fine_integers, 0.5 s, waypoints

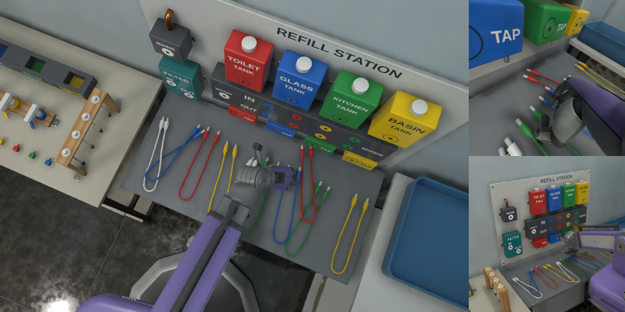R 607 -192 784, 29 18 -94, 15 -98 -15, 6, tips 17 29 103, 18 64 105, 6 36 86, -9 32 77, -18 32 70. Base. Camera 308 -129 2017, 25 6 -97, 23 -97 -1
60691,-19153,78361,-29341,-1844,-4497,565,1730,2935,10323,1816,6397,10461,607,3602,8588,-860,3154,7743,-1808,3188,6977,0,0,0

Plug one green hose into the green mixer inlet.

61098,-18119,76662,-29289,-1193,-4766,724,1726,2883,10446,1801,6543,10519,656,3611,8690,-871,3173,7748,-1725,3236,7069,0,0,1
